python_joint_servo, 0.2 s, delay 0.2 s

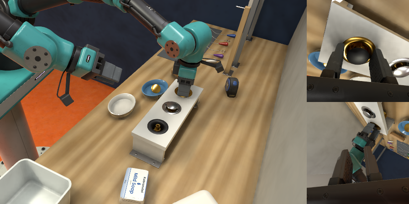R joints 1 20 116 131 16 149, 616 -157 225, 80 37 -47, -60 45 -66, 24. L joints -20 65 51 -20 72 -150, 799 34 97, 0 0 -100, 4 -100 0, 47. Camera 827 -682 612, -14 75 -64, 97 25 8
right.servo_j([0.022, 0.343, 2.031, 2.282, 0.279, 2.604])
right.gripper.move(0.024)
left.servo_j([-0.344, 1.135, 0.883, -0.346, 1.265, -2.625])
left.gripper.move(0.047)

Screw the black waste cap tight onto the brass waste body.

left.servo_j([-0.344, 1.135, 0.882, -0.346, 1.265, -1.776])
